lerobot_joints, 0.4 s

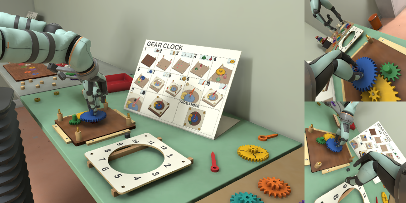R joints 52 92 -54 114 113 -48 -4, 454 -304 152, 0 0 -100, 68 74 0, 24, tips 13 14 105, 13 64 106, 5 36 62. L joints 80 20 -80 83 82 -48 23, 455 -135 57, 1 -2 -100, -31 95 -2, 9, tips 14 -23 105, 13 -51 106, 6 -38 53. Torso joints 264. Base. Camera 353 -1130 461, 29 89 -36, 95 -32 -2
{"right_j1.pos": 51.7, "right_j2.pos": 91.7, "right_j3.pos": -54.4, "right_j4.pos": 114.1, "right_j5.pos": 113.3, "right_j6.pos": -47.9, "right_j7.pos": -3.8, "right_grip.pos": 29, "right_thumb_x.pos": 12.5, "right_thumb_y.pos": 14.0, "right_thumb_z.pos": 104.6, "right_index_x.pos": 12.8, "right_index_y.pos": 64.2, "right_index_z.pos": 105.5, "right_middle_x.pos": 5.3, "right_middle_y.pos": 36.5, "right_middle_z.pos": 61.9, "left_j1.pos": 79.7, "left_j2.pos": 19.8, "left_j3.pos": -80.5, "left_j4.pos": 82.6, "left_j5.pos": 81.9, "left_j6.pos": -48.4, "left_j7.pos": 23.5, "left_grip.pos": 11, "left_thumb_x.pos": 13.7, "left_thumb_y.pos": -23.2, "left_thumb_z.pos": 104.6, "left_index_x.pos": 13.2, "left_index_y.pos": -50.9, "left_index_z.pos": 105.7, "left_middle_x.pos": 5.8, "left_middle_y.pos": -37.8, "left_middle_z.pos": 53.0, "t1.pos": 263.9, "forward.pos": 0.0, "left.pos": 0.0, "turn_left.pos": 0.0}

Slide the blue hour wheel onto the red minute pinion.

{"right_j1.pos": 51.8, "right_j2.pos": 91.6, "right_j3.pos": -54.4, "right_j4.pos": 114.0, "right_j5.pos": 113.3, "right_j6.pos": -48.0, "right_j7.pos": -3.8, "right_grip.pos": 30, "right_thumb_x.pos": 12.6, "right_thumb_y.pos": 13.8, "right_thumb_z.pos": 104.6, "right_index_x.pos": 12.8, "right_index_y.pos": 64.3, "right_index_z.pos": 105.5, "right_middle_x.pos": 5.3, "right_middle_y.pos": 36.5, "right_middle_z.pos": 62.1, "left_j1.pos": 78.8, "left_j2.pos": 19.2, "left_j3.pos": -80.7, "left_j4.pos": 81.5, "left_j5.pos": 81.2, "left_j6.pos": -47.7, "left_j7.pos": 22.7, "left_grip.pos": 0, "left_thumb_x.pos": 14.7, "left_thumb_y.pos": -32.3, "left_thumb_z.pos": 102.5, "left_index_x.pos": 14.1, "left_index_y.pos": -41.8, "left_index_z.pos": 103.4, "left_middle_x.pos": 5.7, "left_middle_y.pos": -37.8, "left_middle_z.pos": 52.9, "t1.pos": 263.9, "forward.pos": 0.0, "left.pos": 0.0, "turn_left.pos": 0.0}
